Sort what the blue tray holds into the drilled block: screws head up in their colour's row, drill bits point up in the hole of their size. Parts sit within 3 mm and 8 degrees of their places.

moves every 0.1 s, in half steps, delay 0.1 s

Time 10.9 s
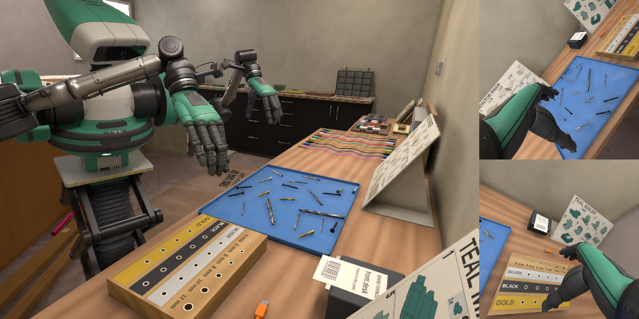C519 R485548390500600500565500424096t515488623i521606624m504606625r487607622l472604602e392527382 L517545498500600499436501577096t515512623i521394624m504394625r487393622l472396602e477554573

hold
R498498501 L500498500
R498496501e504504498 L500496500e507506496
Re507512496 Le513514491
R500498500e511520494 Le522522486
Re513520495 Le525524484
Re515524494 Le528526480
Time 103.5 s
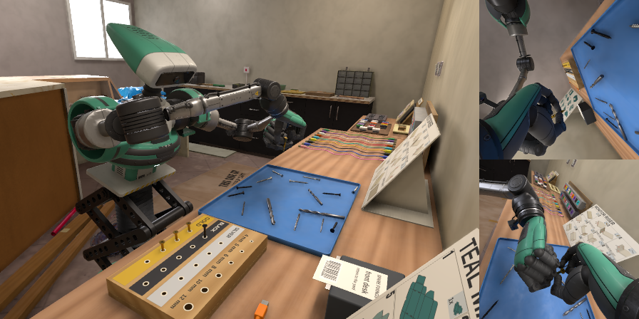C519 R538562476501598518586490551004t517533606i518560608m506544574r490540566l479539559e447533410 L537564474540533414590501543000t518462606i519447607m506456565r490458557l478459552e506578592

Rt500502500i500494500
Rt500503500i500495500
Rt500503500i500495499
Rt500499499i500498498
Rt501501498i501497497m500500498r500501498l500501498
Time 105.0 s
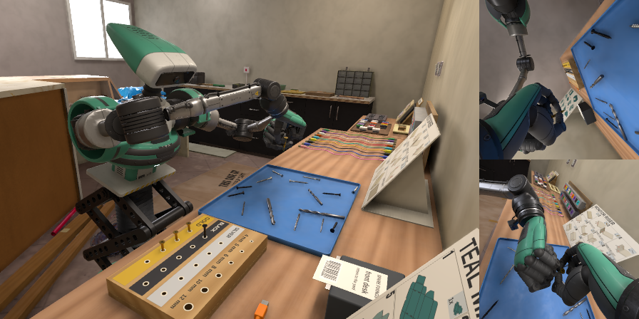C519 R538562476501598518586490551000t518536606i520553608m507544567r491541560l479540554e447533410 L537564474540533414590501543000t518463606i519446607m506456565r490458557l478459552e506578592

Lt500504500i499495500m500500502r500501501l500500501
Lt500509501i499490500m500501505r500500502
Lt500507501i499491500m500501507r500502506l501503503
Lt500504500m500500506l501502505
Lt500501500m500500504r500500504
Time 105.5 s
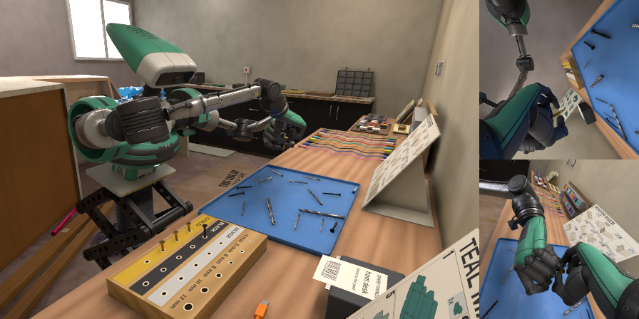C519 R538562476501598518586490551000t517536606i520553608m507544567r490541560l479541553e447533410 L537564474540533414590501543009t517471607i518437607m506457569r490459560l478460554e506578592

L499498503m500500503r500500502
R501498497 L497496508i499499500r500500502l500500502
R503496492 L493494513
R505496487 L489492519r500500502l500500502
R502498481 L489490523
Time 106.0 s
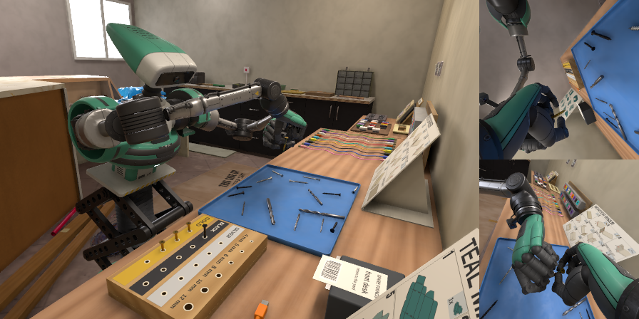C519 R539562475501598518586490551000t517536606i520553608m507544567r490541560l479541553e447533410 L537563475540533414590501543011t518472606i517434607m506457574r490460565l479461559e505578593

R491500469500506500500 L494492523501498502500
R475502454497512499500 L501498520504496504500
R453508427496520500500e438490446 L514508511507490510500
R431514407493526499500e411488433 L529516504510486515500
R414518386493532499500e387492426 L543526497512482523500e512492488
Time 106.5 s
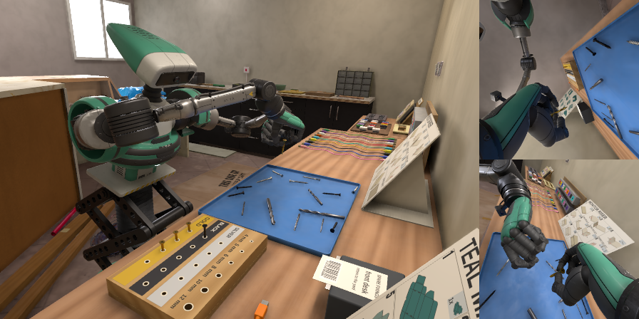C519 R535562465503599517589490545000t517536606i520553608m507544567r490541560l479541553e441533403 L536563480542536417589502546011t518472606i517434607m506457574r490459566l479461560e503575597

R405520375492536502500e377504432 L553530494516480528500
R401520368490538503500e370510442 L559532493520478530500
R400524366490540503500e370518455 L561534492520478532500
R402522366489540501500e369524467 L561532492520476530500
R400522366490538503500e369528480 L559532493521478530500e513494480
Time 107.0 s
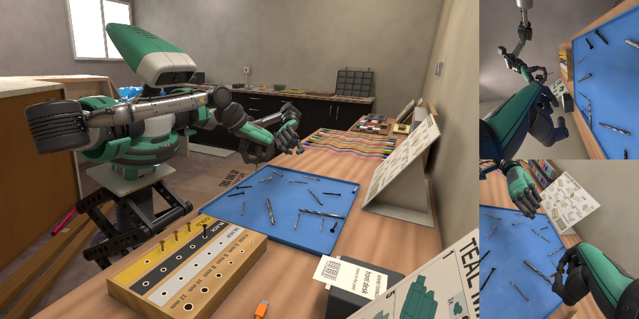C519 R512568434507599508598492516000t517536606i520553608m507544567r490541560l479541553e410534387 L550571479544557430578515561011t518472606i517434607m506457574r490459566l479461560e507574591

R400522366490538503500 L559534493523478529500e530496452
R400522366490540503500 L561532492526478530500
R402522366490540503500 L559532489526478530500
R402522366489540501500 L558530491525478528500
R403522367489538501500 L556530492524478526500
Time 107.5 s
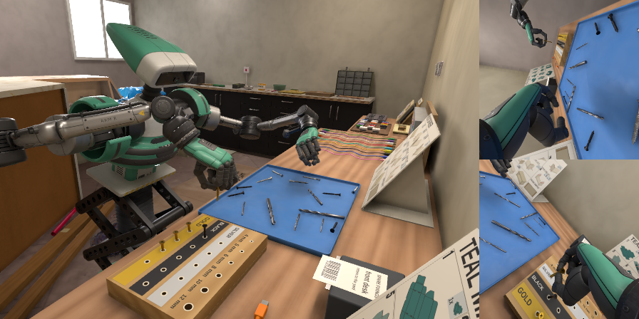C519 R488573401508600498598492483000t517536606i520553608m507544567r490541560l479541553e379544386 L565580477537580452560519578011t518472606i517434607m506457574r490459566l479461560e514572579

R406522373490536503500 L556530492526478525500
R417520387492532502500t502503499 L556532492528476524500
R432518409493528504500 L555532490527476522500
R455518437495518503500e470518517 L554530491526476521500
R473518464496510502500e485516510 L552528492524478517500e510460417
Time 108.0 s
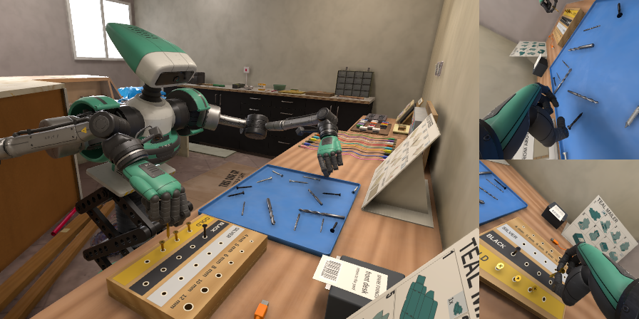C519 R467578372506599489589490456000t518536606i520553608m507544567r490541560l479541553e359552393 L578589476523595477540512591011t518472606i517434607m506457574r490459566l479461560e520567561

R489520483 L542524495522480513500e505460424
R497514495497502499500 L531512496516486510500e499462436
R498520501 L517510498510490506500e499482458
R501512502 L510506497e498492479
L504500500502498499500
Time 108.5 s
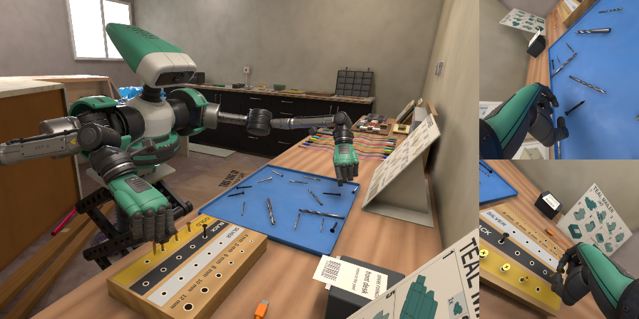C519 R463583367505599487587490452000t519536606i520553608m507544567r490541560l479541553e357555394 L587595475513599496525501597011t518472606i517434607m506457574r490459566l479461560e521559544

hold
R498500501
hold
hold
hold
hold
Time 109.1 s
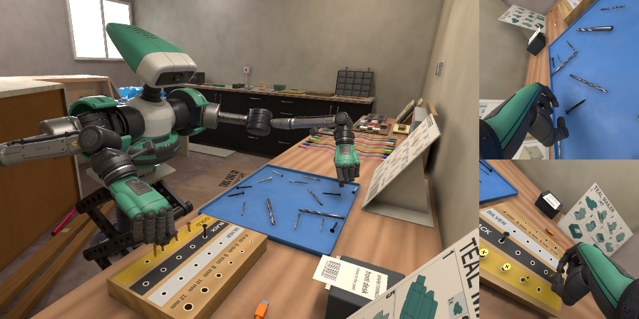C519 R463584367505599487587490452000t519536606i520553608m507544567r490541560l479541553e356555394 L588595475513599497525500597011t518472606i517434607m506457574r490459566l479461560e521558543

hold
R496500504 L493502499t500497500i500502500
R491502509502500499500 L486506498500502500500t500498499l500500499
R482504513 L476514501500504500500t500496499i500503499m500500497r500500497l501500497
R479506517502500499500 L469522500500504500500t500501500i500501500m500500501r500501500l501500500
R478510518502500499500 L467530501500504500500t500499499i500502499m500500499r500500499l501500500
R483510515504500498500 L469532500t500500501i500501501m500500502r500500502l500500502
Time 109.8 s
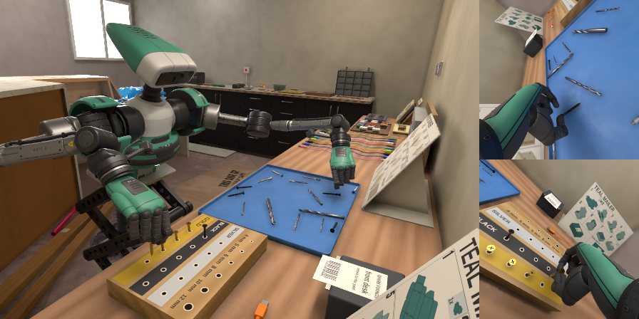C519 R460585369505599488587490452000t519536606i520553608m507544567r490541560l479541553e354556396 L584598475514599497526500596007t518469606i518436607m506457573r490460565l479461558e521562548

R487510509 L479532502498502501500t500499500i500501500r500500501
R494510505 L487530502498502501500t500497499i500504499m500500498r500500498l500499498
R497510499 L496524500t500500501i500501500m500500501r499500500l500499500
R500512496 L497518499t500501500i500500501m500500501r500500501l500500501
R499512494 L500508500i500498501l500500501
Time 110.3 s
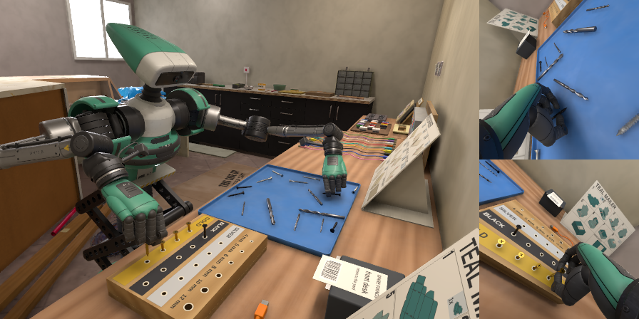C519 R458588371506599490587490451000t519536606i520553608m507544567r490541560l479541553e350558399 L579605475513599496528500596004t518468606i518439607m506457573r490460565l479460558e520568553

R500512496 Lt500501500
R501514497 Li499497502
R500516500 Li499497502
R500512500
Lt500500501i499496503
